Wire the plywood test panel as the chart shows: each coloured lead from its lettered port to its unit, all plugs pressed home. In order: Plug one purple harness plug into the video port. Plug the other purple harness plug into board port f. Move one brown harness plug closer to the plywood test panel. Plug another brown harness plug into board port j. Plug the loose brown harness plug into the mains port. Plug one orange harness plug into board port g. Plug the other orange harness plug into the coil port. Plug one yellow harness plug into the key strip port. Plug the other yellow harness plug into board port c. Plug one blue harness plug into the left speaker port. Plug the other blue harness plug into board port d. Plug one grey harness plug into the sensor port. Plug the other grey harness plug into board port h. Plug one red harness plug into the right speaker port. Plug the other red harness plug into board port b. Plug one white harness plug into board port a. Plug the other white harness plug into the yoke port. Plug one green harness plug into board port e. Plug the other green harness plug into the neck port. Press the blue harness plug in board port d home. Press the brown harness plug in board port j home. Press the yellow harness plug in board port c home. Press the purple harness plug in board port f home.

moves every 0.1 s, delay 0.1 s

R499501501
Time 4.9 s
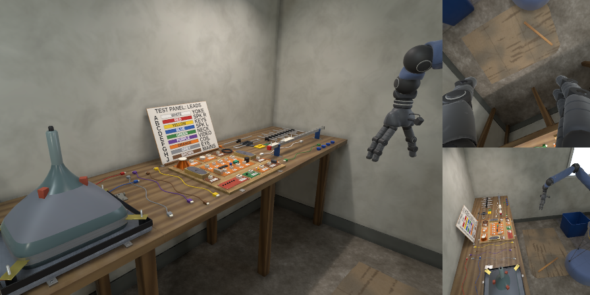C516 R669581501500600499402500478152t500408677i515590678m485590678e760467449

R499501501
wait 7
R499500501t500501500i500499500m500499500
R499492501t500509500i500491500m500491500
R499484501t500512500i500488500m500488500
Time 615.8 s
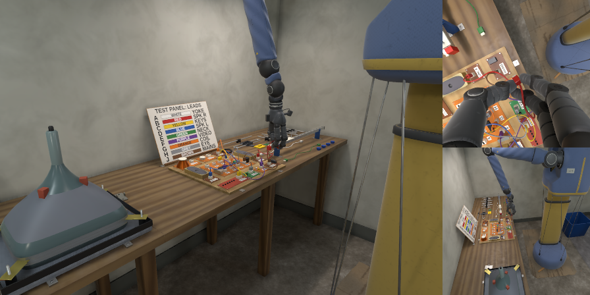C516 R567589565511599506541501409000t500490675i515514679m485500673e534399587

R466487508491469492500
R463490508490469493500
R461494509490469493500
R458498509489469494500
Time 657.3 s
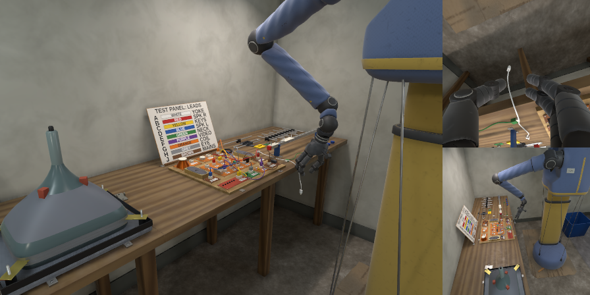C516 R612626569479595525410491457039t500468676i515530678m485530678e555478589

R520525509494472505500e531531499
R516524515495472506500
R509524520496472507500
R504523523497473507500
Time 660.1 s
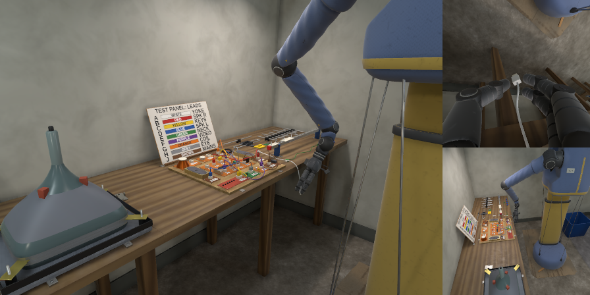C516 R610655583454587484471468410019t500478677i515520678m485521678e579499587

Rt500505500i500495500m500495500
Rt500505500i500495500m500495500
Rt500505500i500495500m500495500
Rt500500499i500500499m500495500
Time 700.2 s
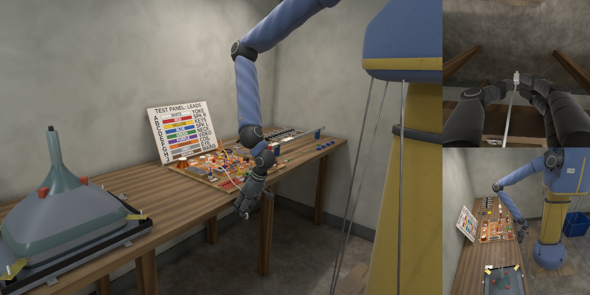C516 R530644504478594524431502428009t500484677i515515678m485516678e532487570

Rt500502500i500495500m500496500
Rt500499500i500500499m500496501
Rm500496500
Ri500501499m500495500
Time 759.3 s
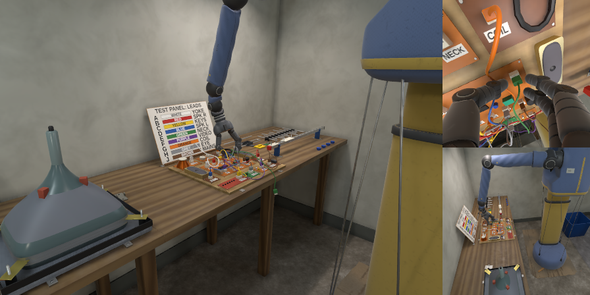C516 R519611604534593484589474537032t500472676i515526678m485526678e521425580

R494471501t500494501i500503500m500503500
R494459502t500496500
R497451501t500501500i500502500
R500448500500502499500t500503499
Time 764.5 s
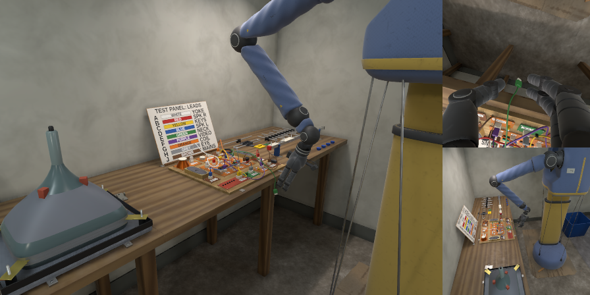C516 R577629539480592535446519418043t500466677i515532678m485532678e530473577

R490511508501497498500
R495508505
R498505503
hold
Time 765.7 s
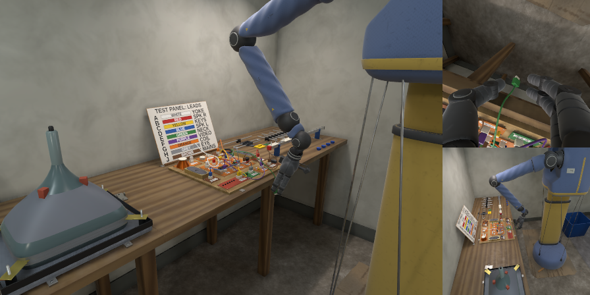C516 R573634542481592535450522416041t500467677i515531678m485531678e530473577

R496514507499500498500t500505500i500495500
R495516508499500498500m500498499
R497514505t500506499i500495499m500495499
R498510503t500501500i500499500m500499500
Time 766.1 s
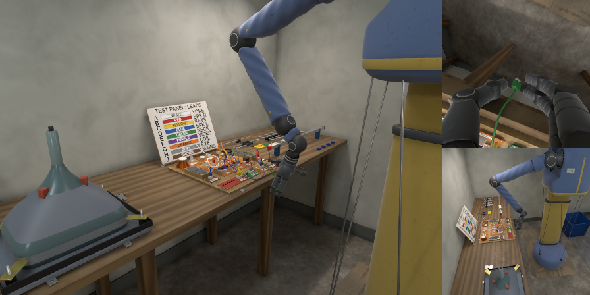C516 R571640545483592534450522416030t500473676i515526678m485526678e530474576

R500505501
hold
Ri500501500m500501500
Rt500504500i500495500m500495500
Ri500495500m500495500
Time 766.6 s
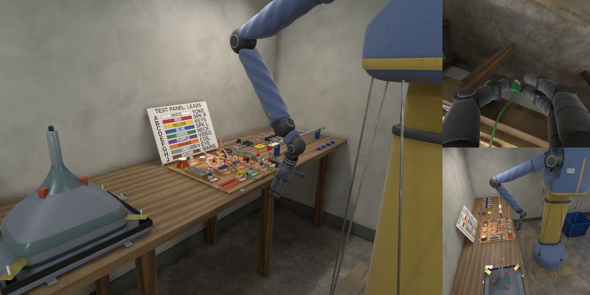C516 R571641545483593534450522416029t500473676i515525678m485525678e530475576

Rt500504500m500495500
Rt500504500i500495500m500495500
Rt500504500i500495500m500495500
Rt500504500i500495500m500495500
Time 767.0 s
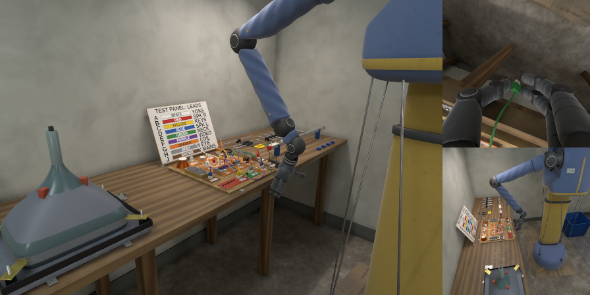C516 R571641545483593534450522416017t500479676i515519678m485519678e530475576

Rt500499500i500495500m500500499
Ri500495500m500500499
Ri500495500
Ri500495500
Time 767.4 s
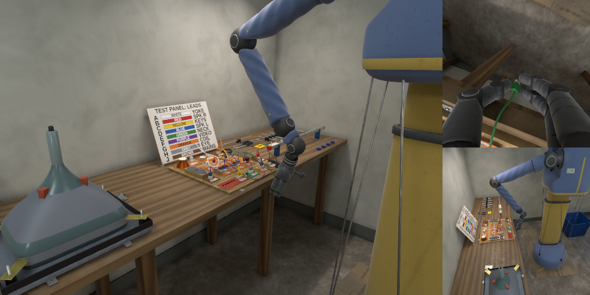C516 R571641545483593534450522416015t500478677i515513678m485519678e530475576

Ri500495500
Rt500501500i500499500
Rt500506498i500498498m500496499
Rt500510497i500495497m500493498
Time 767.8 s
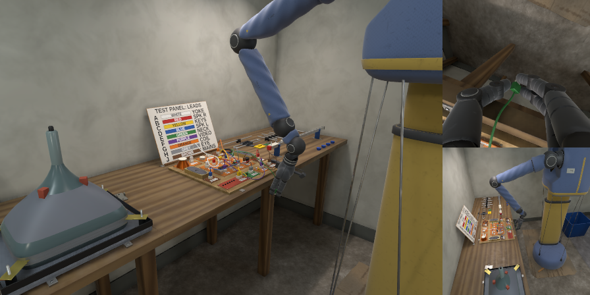C516 R571641545483593534450522416013t500478677i515509678m485519678e530475576

Rt500512496i500493497m500491497
Rt500509497m500490497
Rt500507498i500496499
Rt500505498i500498499m500492497
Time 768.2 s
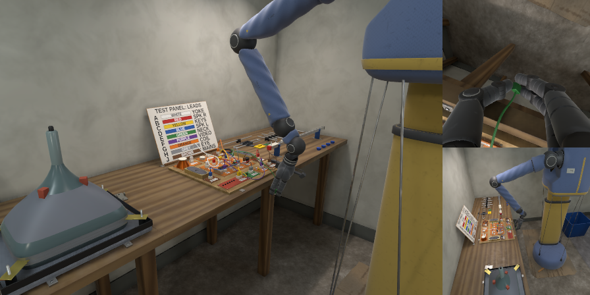C516 R571641545483593534450522416007t500482676i515506676m485518678e530475576

hold
hold
R502500499498501499500
R502499499496501499500
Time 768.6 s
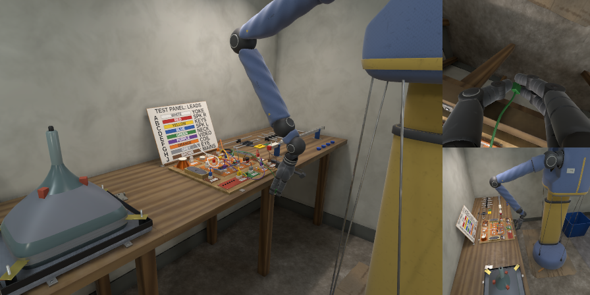C516 R571641545483593534450522416008t500482676i515506676m485518678e530474576

R503498498494501498500
R504498498494501497500
R503498498494501498500
R502499498495501499500
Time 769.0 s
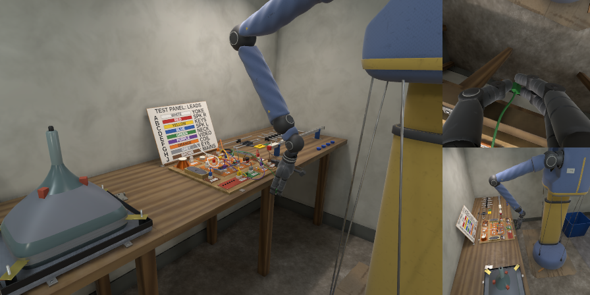C516 R572640544487595527449517415008t500482676i515506676m485518678e530470578

hold
R502500499499500499500
hold
hold
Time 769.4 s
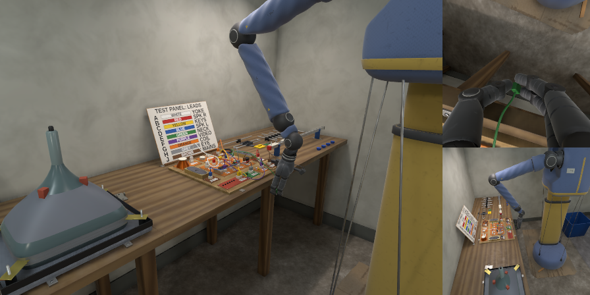C516 R572640544488596524449514415008t500482676i515506676m485518678e530469578

hold
R501503499
R502505499
R503506498
R503506499
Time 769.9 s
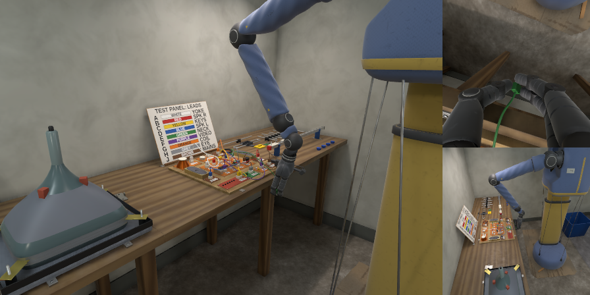C516 R573641543488596524449514415008t500482676i515506676m485518678e530470578

R502506499
R502506499
R502506498
R502506498
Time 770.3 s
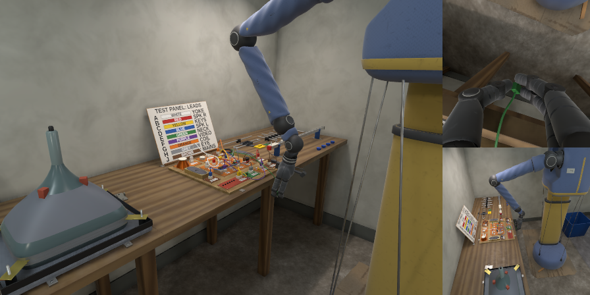C516 R574643543488596524449515415008t500482676i515506676m485518678e531472577

R502506498
R502506498
R502506498i500499500m500491497
R502506498
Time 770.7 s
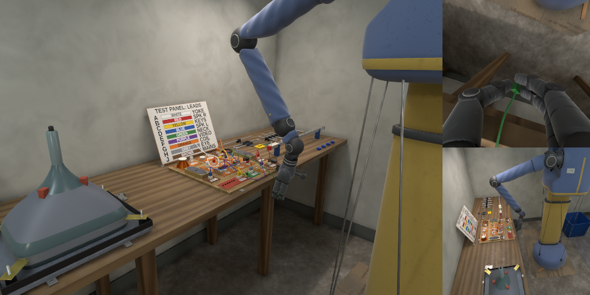C516 R574645542488596524449514415008t500482676i515506676m485518678e531475577

R502507499
R502507499
R503506498
R503506497
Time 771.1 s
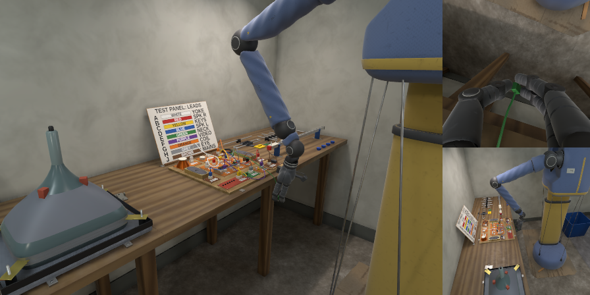C516 R575648542488596524449515415008t500482676i515506677m485518678e532477576

R502506498
R502506498
R502506499
R502507499
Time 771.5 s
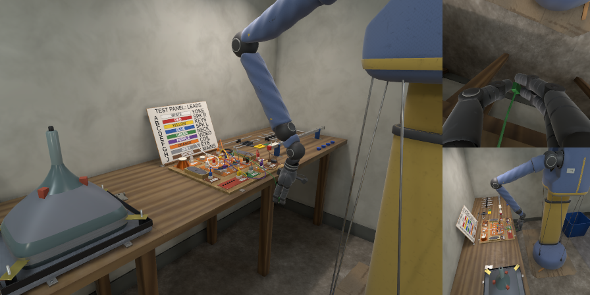C516 R576650541488596524449514415008t500482676i515506677m485518678e533479576

R502507499
R503507498t500506498i500498499m500490496
R500499500t500508498i500497499m500489496
Rt500508497
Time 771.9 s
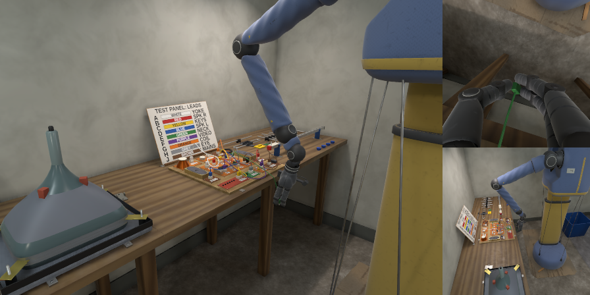C516 R576652541488596524449515415007t500482676i515506676m485518678e533480575

R500498500i500497499
Rm500489496
Rt500508497
hold
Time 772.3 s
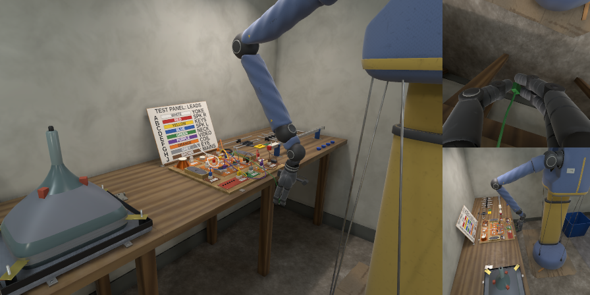C516 R576651541488596524449515415007t500482676i515506676m485518678e533480576

Rt500505498i500498499m500492497
Rt500501500i500499500m500498500
Rt500499500i500501500m500501500
Rt500498500i500503500m500503500
Rt500497500i500504500m500503500
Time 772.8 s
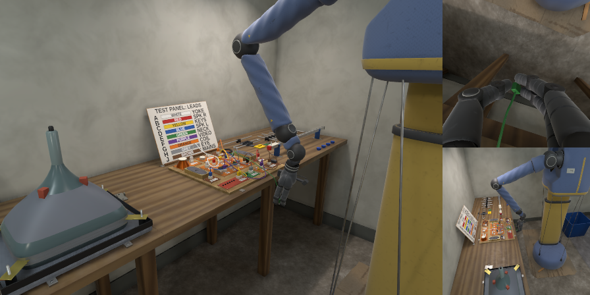C516 R576651541488596524449515415010t500480676i515507676m485519678e533480576

Rt500495500i500508501m500505500
Rt500486500i500522501m500513500
Rt500489500i500521501m500510500
Rm500507500
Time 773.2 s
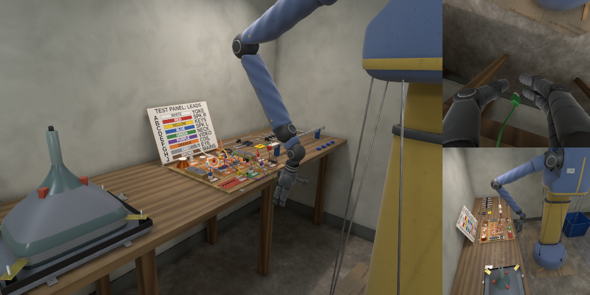C516 R576651541488596524449514415035t500469676i515525678m485530678e533480576

hold
Ri500503500
hold
hold
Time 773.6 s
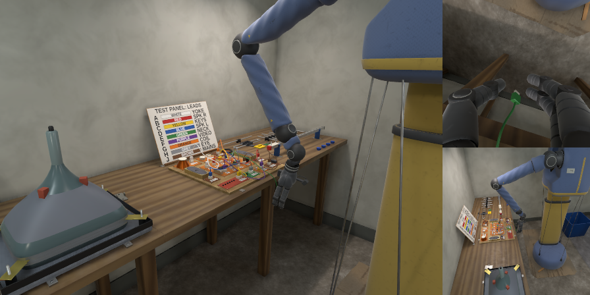C516 R576651541488596524449514415042t500467676i515532678m485532678e533480576

hold
hold
hold
hold
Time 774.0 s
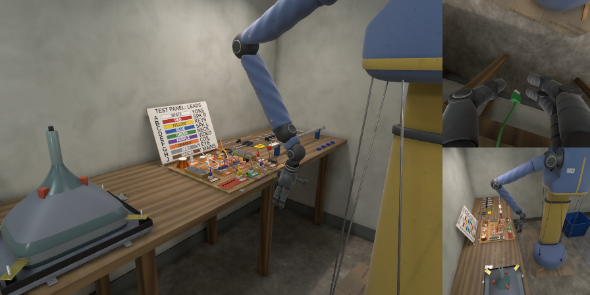C516 R576651541488596524449514415042t500467676i515532678m485532678e533480576

hold
R501497498
R502493497
R504486495
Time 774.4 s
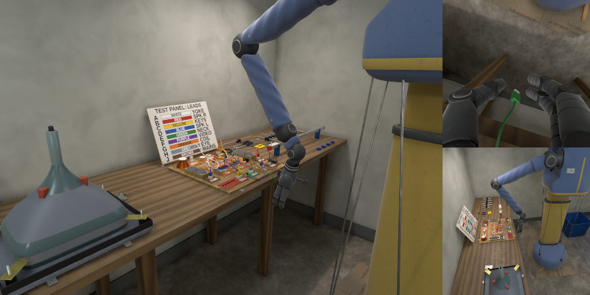C516 R576650540488596524449514415042t500467676i515532678m485532678e533479576

R505480493
R507476491
R507477490
R506482491
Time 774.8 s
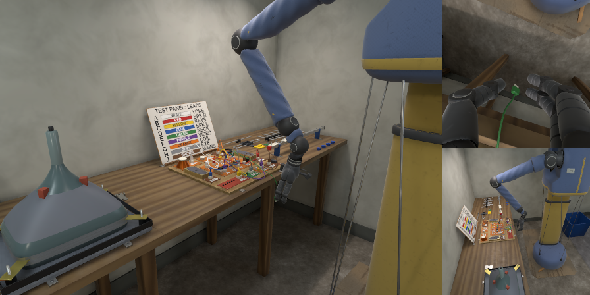C516 R578640537488596524449514415042t500467676i515532678m485532678e532474577

R505488494
R504494496
hold
hold
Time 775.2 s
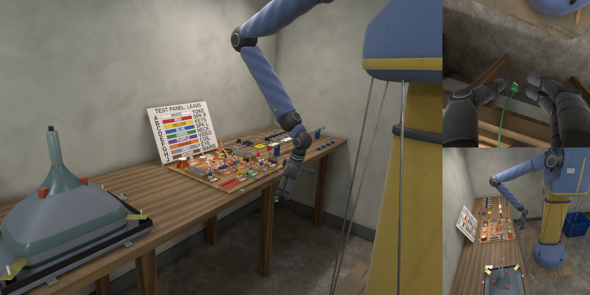C516 R579637535488596524449515415042t500467676i515532678m485532678e531473578

hold
R501497500500503501500t500501500i500499500m500498500
R501492500500506503500t500505499i500496499m500495499
R501484500499511506500t500502500i500499500m500498500
R501478500499516508500t500499500m500501500
